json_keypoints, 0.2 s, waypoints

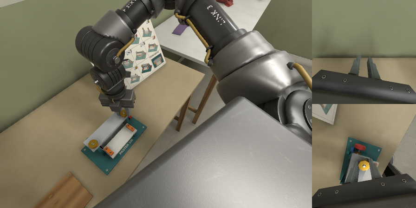R 420 -113 922, 0 -1 -100, -65 -76 1, 29. L 616 422 990, 81 7 -58, 9 -100 0, 21. Base. Camera 108 -43 1391, 47 -34 -81, -59 -80 0
{"right": {"points": [419.8, -110.9, 1042.2, 436.2, -94.1, 922.0, 404.2, -131.2, 922.5]}, "left": {"points": [517.7, 412.8, 1059.4, 617.3, 401.2, 990.3, 613.7, 442.0, 990.4]}, "base": [0.0, 0.0, 0.000]}

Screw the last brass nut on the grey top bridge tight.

{"right": {"points": [420.1, -110.8, 1042.1, 429.0, -105.1, 922.1, 412.7, -118.4, 922.1]}, "left": {"points": [518.1, 412.9, 1059.2, 617.7, 401.3, 990.1, 614.1, 442.0, 990.2]}, "base": [0.1, 0.0, 0.000]}
